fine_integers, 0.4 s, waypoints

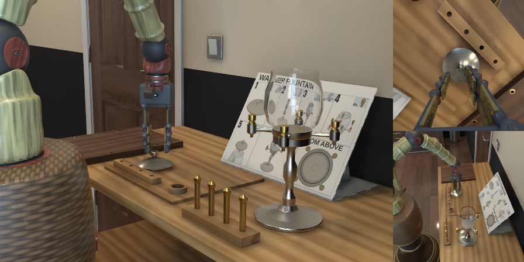R 405 432 73, 0 1 -100, -92 39 0, 40. Camera 158 -968 446, 24 94 -23, 97 -25 0
40547,43235,7334,-17289,26178,85,3989

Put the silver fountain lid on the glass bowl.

40562,43248,6703,-17298,26168,-28,1392
